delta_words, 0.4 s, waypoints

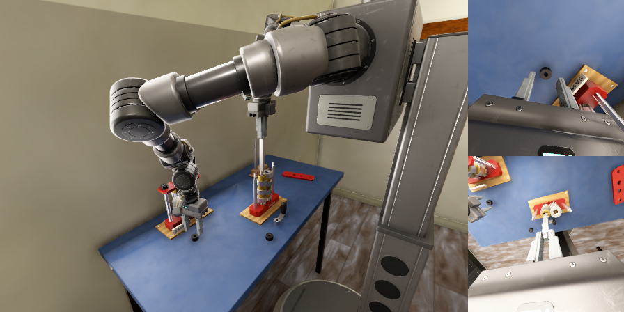R 94 220 769, 0 100 0, 65 0 76, 12. L -166 507 608, 0 100 0, -91 0 42, 44. Base. Camera 553, -2 37 93, 100 5 0

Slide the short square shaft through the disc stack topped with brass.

R down 100 near 1 close 12 L right 0 B500500500
